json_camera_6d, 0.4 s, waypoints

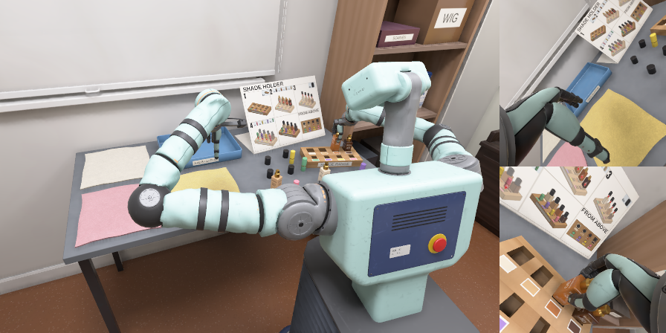R 381 -124 1298, -3 83 55, -12 -55 83, 25, tips 12 20 104, 17 57 105, 3 58 105. L -112 -59 922, -4 83 56, 25 55 -79, 81, tips 13 10 103, 18 -89 104, 3 -89 105. Base. Camera 707, 4 -82 -56
{"right": {"position": [0.381, -0.124, 1.298], "rotation": [-0.992, 0.041, -0.116, -0.119, -0.552, 0.825], "gripper": 0.025, "thumb": [0.012, 0.020, 0.104], "index": [0.017, 0.057, 0.105], "middle": [0.003, 0.058, 0.105]}, "left": {"position": [-0.112, -0.059, 0.922], "rotation": [0.967, -0.111, 0.230, 0.253, 0.554, -0.794], "gripper": 0.081, "thumb": [0.013, 0.010, 0.103], "index": [0.018, -0.089, 0.104], "middle": [0.003, -0.089, 0.105]}, "base": [0.000, 0.000, 0.000]}

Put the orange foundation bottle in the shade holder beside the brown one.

{"right": {"position": [0.381, -0.115, 1.304], "rotation": [-0.992, 0.041, -0.115, -0.119, -0.553, 0.825], "gripper": 0.011, "thumb": [0.014, 0.035, 0.101], "index": [0.018, 0.047, 0.102], "middle": [0.003, 0.053, 0.104]}, "left": {"position": [-0.112, -0.059, 0.922], "rotation": [0.967, -0.111, 0.230, 0.253, 0.553, -0.794], "gripper": 0.081, "thumb": [0.013, 0.010, 0.103], "index": [0.018, -0.089, 0.104], "middle": [0.003, -0.089, 0.105]}, "base": [0.000, 0.000, 0.000]}
